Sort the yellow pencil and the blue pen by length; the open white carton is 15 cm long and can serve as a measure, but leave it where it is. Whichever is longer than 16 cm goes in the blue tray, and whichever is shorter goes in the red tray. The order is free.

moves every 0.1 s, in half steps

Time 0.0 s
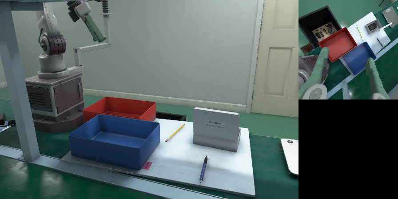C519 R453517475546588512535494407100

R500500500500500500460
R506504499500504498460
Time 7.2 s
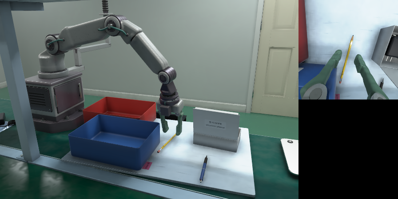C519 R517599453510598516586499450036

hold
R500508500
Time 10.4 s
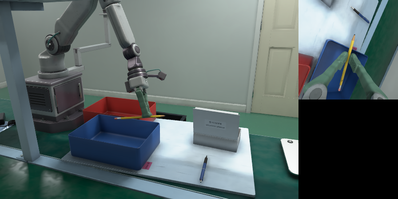C519 R492577434519589458476462410005

R420526484505556513500
R424530483508550510500
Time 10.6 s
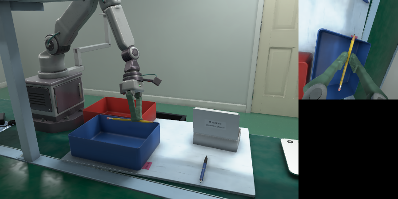C519 R484580432506590457461463416005

R444530485506536508500
R465528490505522505500
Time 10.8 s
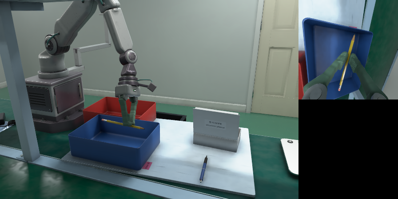C519 R478583430499591459452464420005

R486518497
R496506499
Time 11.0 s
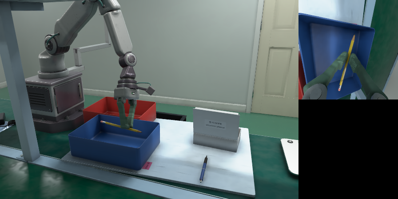C519 R477585430498592460450464421005

hold
hold
R500510500
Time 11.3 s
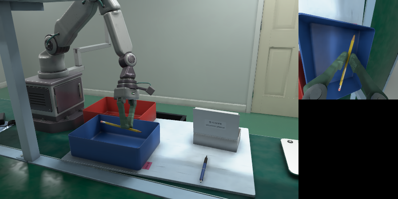C519 R477584430498592460450464421005

R500526500
R502546500
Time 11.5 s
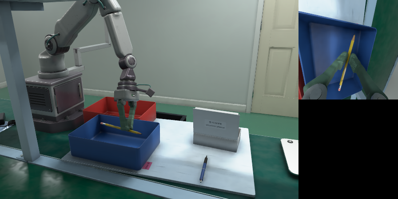C519 R477587430498592460450464421005

R502560500
R500558500
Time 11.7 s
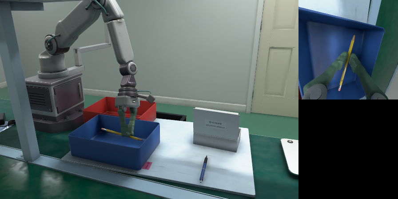C519 R477593430498592460450464421005

R500548500
R500536500
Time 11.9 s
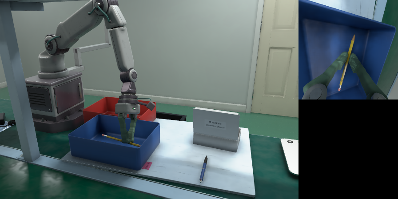C519 R477599430498592460450464421005

R500526500
R500516500
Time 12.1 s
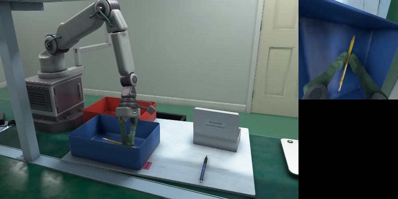C519 R477602430498592460450464421005

R500510500
hold
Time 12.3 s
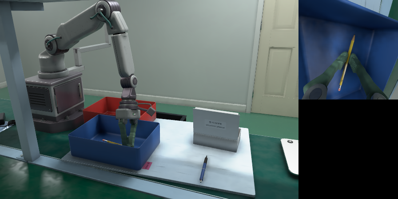C519 R477603430498592460450464421005

R500502500500500500513
hold
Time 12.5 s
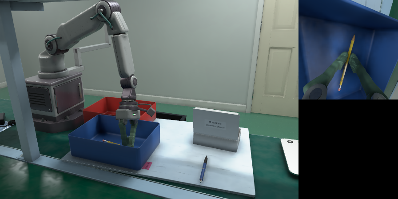C519 R477603430498592460450464421006

hold
hold
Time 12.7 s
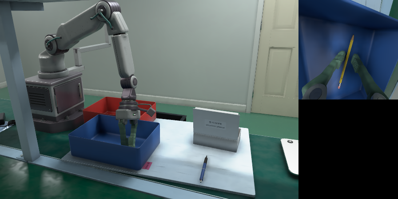C519 R477603430498592460450464421019

hold
hold
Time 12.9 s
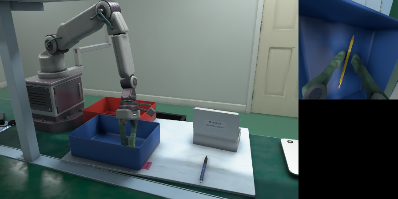C519 R477603430498592460450464421019

R500494500
R502484500498500500500
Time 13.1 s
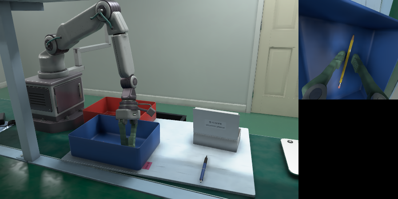C519 R477603430498592460450464421019

R506462499496502499500
R515438499492504498517
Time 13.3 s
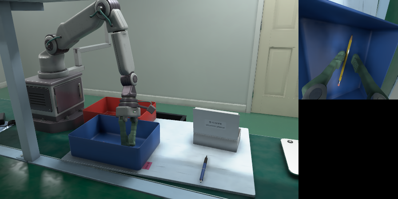C519 R478599430498591459450463422019

R535412500481508492500
R558400497471514485500
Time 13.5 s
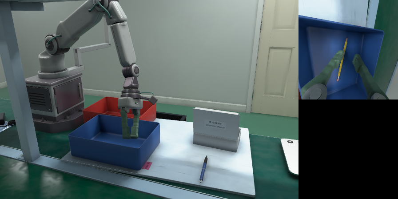C519 R481590430499588453447460425035

R579414475473520473500
R593442449480522461500
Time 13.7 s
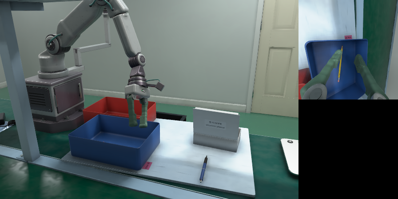C519 R489580428503583444438458434036

R603480435485522456500
R608514432490518455500
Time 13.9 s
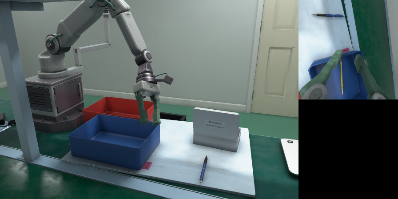C519 R500577421511579439426466442036

R606538430494516456500
R601548433494514456500
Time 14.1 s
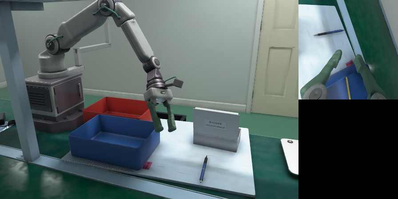C519 R511581414520575437418477447036

R597550444493512459500
R590548457492510463500
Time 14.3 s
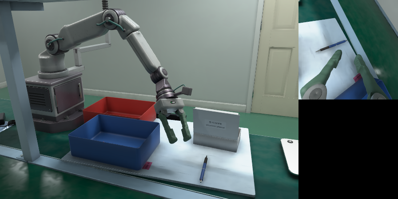C519 R522586408527570434413488452036

R576548470490508471500
R560548481491506477500
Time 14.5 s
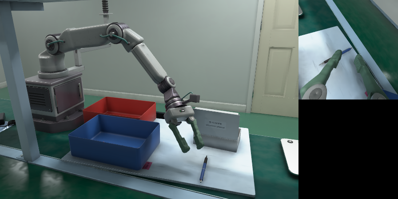C519 R530591404532564430410496456036

R536542488493504486500
R516532491
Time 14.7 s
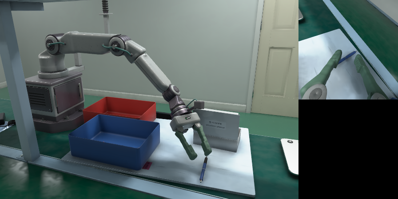C519 R534595403534561428409500458036

R507518495
hold
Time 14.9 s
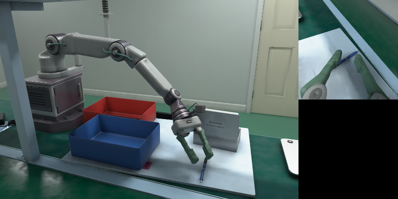C519 R535597402534560428409500458036

hold
hold
R501510494500498500496
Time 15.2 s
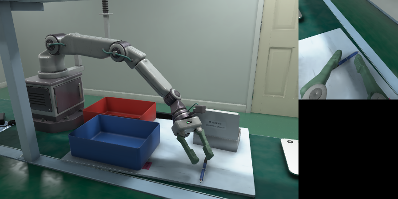C519 R535597402534560428410500457036

R502518490
R503526488
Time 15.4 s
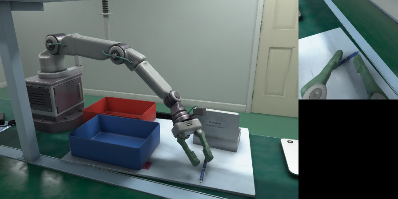C519 R536599401535560428410500457032

R505526487
R505522489
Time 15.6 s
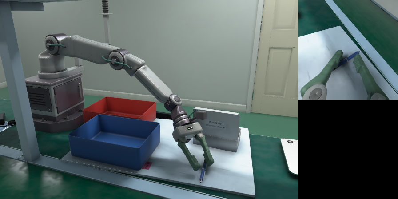C519 R536602400535560428410500457032

R503514495500500500482
R500508498
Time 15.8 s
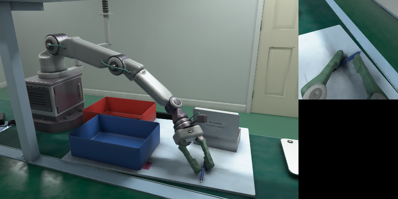C519 R537604399535560428410500457022

R500504498500500500478
hold
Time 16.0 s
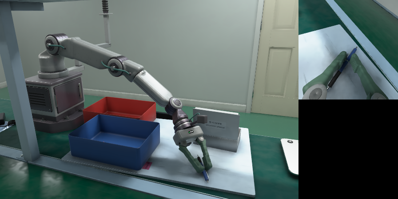C519 R537604399535560428410500457010

R500504500
hold
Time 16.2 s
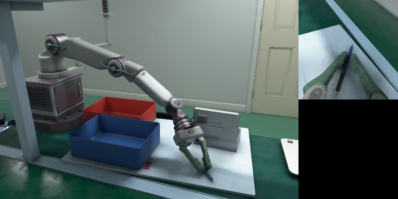C519 R537604399535560428410500457008

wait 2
R500500500
R500496500
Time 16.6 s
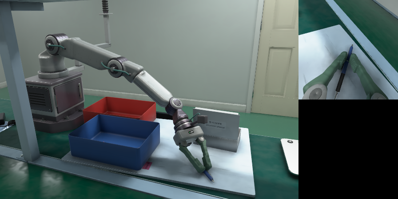C519 R537604399535560428410500457008

R500486500500498500500
R502466502503494503500
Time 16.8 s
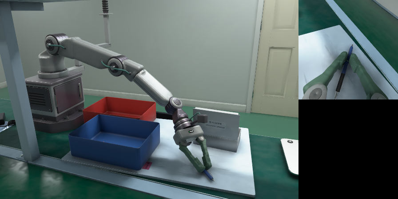C519 R537603399535560428410500456008

R501450506509490506500
R494444517516482510500
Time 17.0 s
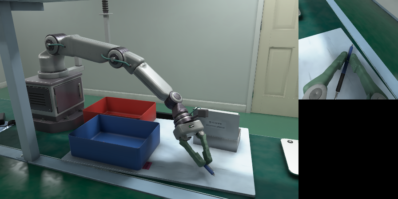C519 R537598399537563431412500453007

R485448531520474513500
R477452548522470513500
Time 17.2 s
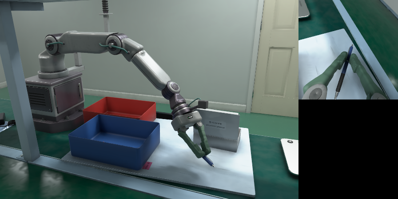C519 R536592403540569439417499445007

R473452564522466513500
R467456581520464513500
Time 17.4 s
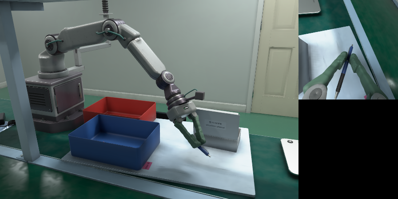C519 R533586409543575450424500435007

R463460592518462510500
R460470594517464508500
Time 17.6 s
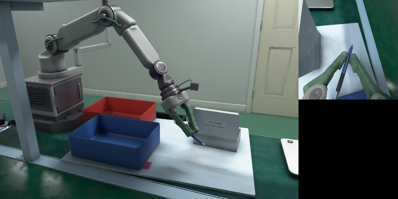C519 R529582418547579461434502425007

R459478591513464507500
R461486581511468505500
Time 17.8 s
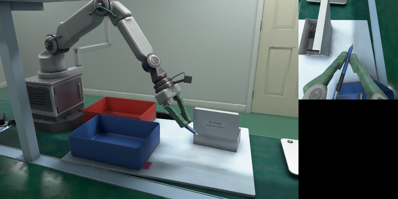C519 R525579428549582471444504417007

R469492563508474500500
R475498548505480497500
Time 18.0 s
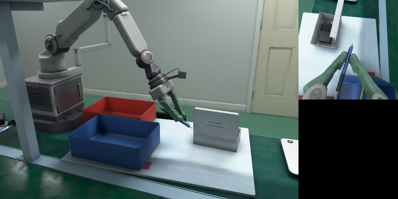C519 R522578435551583478452507412007

R476498542503482497500
R476496542501482496500
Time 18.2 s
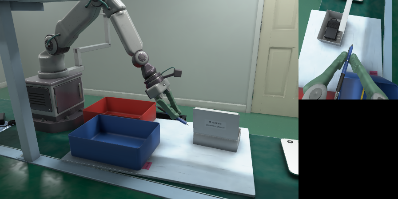C519 R519577439554582483458508410007

R466496560501474494500
R455494582502464490500
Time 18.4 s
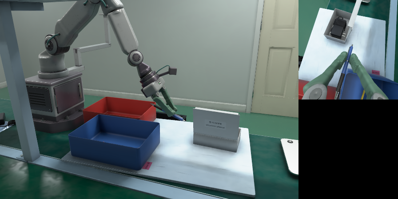C519 R516577445557581487467509406007

R451494598501458486500
R453496608500454482500
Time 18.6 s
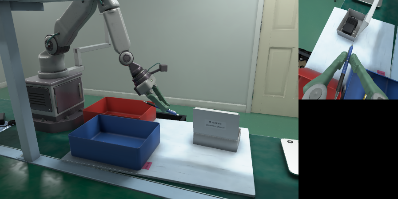C519 R510576455562578496481510402007

R454500615499454479500
R451502618496452481500
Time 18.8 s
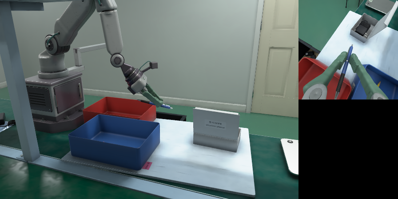C519 R505576467568573506498510400007

R446510613494452480500
R440516601494450480500
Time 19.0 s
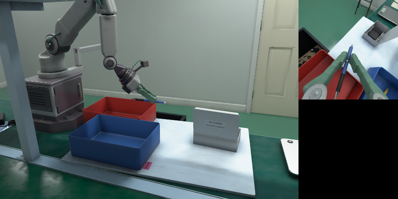C519 R500576478571569515516506401007

R438524584496452483500
R438530566500458484500
